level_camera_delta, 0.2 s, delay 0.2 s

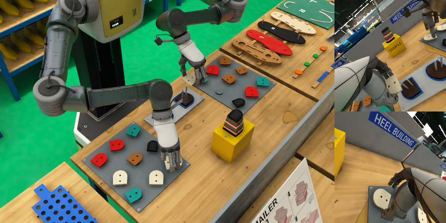R 14 983 696, 0 100 0, 22 0 -98, 71, tips 12 7 134, 25 94 135, 7 95 136, -11 44 72. L 92 925 1020, 0 100 0, -74 0 68, 50, tips 13 -17 134, 26 -82 135, 7 -83 135, -11 -47 60. Base. Camera 1837, 0 74 67, 100 0 0

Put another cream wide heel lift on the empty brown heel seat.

R499521500500500500495t500501500i500498500m500498500r500499500 L478509475500500500486t501479496i499510499m500510498r500500500 B500500500
